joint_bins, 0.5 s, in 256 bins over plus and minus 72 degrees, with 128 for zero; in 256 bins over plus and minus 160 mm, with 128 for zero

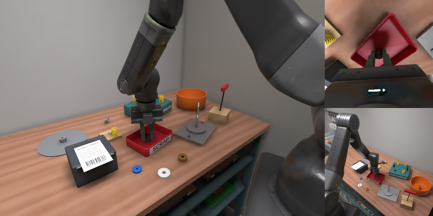R joints 2 53 93 0 34 44, 535 -78 30, 0 0 -100, -71 -70 0, 20. Torso joints 503. Base. Camera 183 348 402, 50 -76 -42, -83 -56 0

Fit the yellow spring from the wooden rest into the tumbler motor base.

128 128 128 128 128 128 103 128 128 128 128
